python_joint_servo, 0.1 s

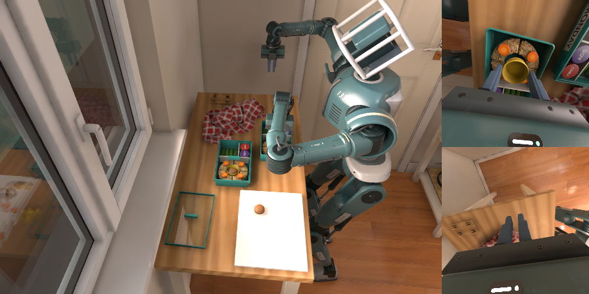R joints 120 84 -108 115 -82 100 -58, 359 -401 154, -1 0 -100, -100 1 1, 13. L joints 85 21 -87 118 -94 94 6, 331 23 73, 1 0 -100, 100 -1 1, 54. Torso joints 413. Base. Camera 438 1136 1099, 9 -71 -70, -100 -10 -3
right.servo_j([2.095, 1.468, -1.882, 2.008, -1.435, 1.746, -1.014])
right.gripper.move(0.013)
left.servo_j([1.483, 0.370, -1.513, 2.066, -1.641, 1.637, 0.111])
left.gripper.move(0.054)
torso.move(0.413)
base.move(0.000, 0.000, 0.000)

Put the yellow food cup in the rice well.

left.servo_j([1.446, 0.370, -1.548, 2.056, -1.689, 1.609, 0.102])
left.gripper.move(0.051)
